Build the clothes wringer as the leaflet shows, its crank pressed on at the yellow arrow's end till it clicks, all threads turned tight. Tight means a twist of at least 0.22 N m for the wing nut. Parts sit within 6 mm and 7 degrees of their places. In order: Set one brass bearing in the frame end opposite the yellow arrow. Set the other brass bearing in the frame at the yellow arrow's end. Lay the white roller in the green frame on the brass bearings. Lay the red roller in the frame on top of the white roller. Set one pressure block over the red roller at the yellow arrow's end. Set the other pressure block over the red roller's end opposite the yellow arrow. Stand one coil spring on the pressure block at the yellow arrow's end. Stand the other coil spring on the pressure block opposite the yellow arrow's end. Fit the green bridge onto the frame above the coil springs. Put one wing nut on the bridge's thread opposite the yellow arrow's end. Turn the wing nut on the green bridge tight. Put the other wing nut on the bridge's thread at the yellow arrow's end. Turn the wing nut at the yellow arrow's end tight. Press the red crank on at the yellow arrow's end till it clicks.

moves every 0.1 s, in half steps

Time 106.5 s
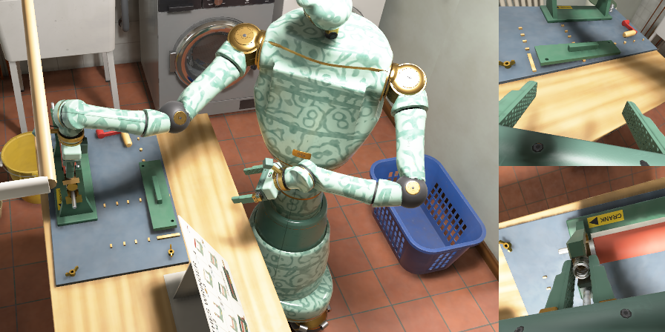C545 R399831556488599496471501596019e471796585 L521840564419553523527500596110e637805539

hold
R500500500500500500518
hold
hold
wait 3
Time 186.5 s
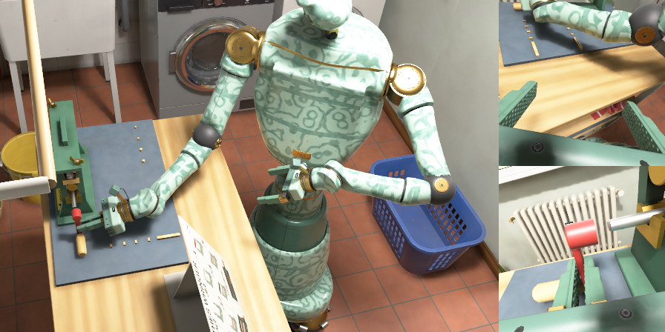C545 R404866536408526472471500596008e494836611 L539837563418553523527500596110e656803541

R486490518498502500500
R489492514
R493496513
R495496513
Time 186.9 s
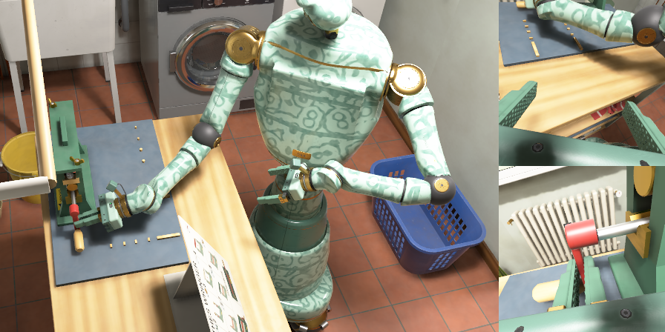C545 R402865538408527473472501596008e494836613 L539838563418553523527500596110e656803541

R494496521
R493496525
R490496531
R486496536
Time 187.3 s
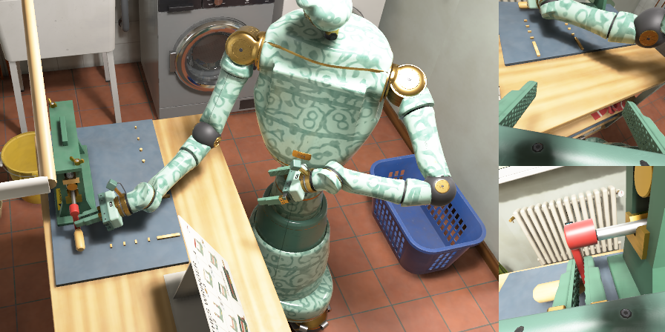C545 R402865539408527471469499595009e494837615 L539838562418553523527500596110e656803541

R486496540
R485492542
R483492541
R482492545
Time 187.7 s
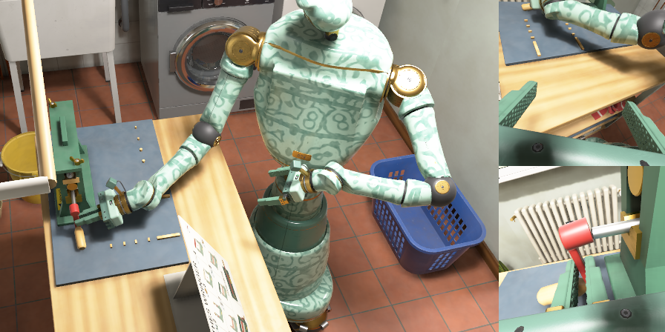C545 R402865541409527469468500595011e494838617 L539838562418553523527500596110e656802541

R481494551
R480494555
hold
R485494534
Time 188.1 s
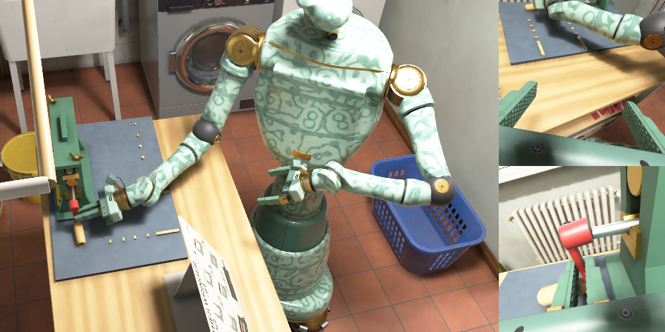C545 R401865545408527470469500595011e493839620 L539838562418553523527500596110e656802541

hold
hold
R491492514
R495492503
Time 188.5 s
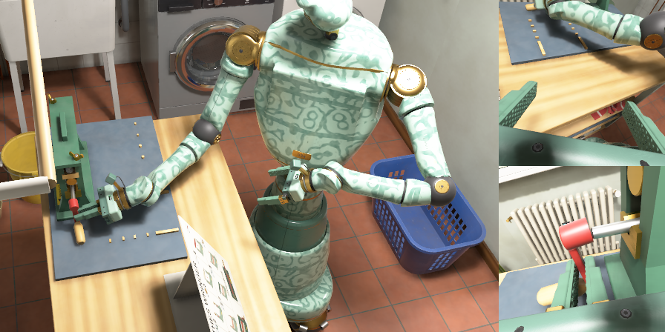C545 R401865545408527471470499595010e494839620 L539838562418553523527500596110e656803541

R499492494
R502496490
R502496492
hold
